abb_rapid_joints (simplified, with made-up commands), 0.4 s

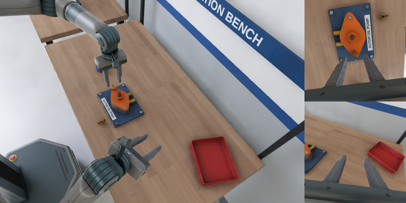R joints 2 38 21 123 -124 75 -8, 590 -438 188, 78 25 -57, 30 -95 0, 55. L joints 77 8 -85 83 -104 92 -16, 614 -52 114, 0 0 -100, -100 0 0, 49. Torso joints 811. Camera 384 -685 910, 35 46 -82, 86 -51 8
T_ROB_R: MoveAbsJ [1.9,38.5,20.9,123.4,-124.1,75.2,-7.7], v10, fine, tool0;
T_ROB_R: g_MoveTo 55.1;
T_ROB_L: MoveAbsJ [76.9,7.8,-84.9,83.1,-103.7,91.6,-15.5], v10, fine, tool0;
T_ROB_L: g_MoveTo 48.8;
Set_torso [811.2];

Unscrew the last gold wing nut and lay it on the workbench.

T_ROB_L: MoveAbsJ [74.5,7.5,-86.5,81.6,-105.9,89.1,-16.3], v80, fine, tool0;
